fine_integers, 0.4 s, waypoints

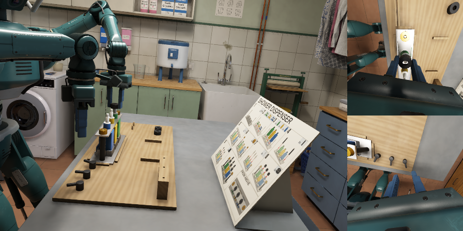R 389 -305 184, 0 -1 -100, 42 -91 1, 35. L 411 60 168, 0 0 -100, 98 -22 0, 32. Base. Camera 590 -981 426, 5 96 -26, 99 -2 10
38931,-30525,18395,30587,6735,-13,3463,41107,6008,16807,24538,19605,-16,3204,0,0,0

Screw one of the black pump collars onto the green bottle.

38937,-30519,18396,30586,6736,-13,3463,41127,6034,15732,24533,19596,-8,0,0,14,0
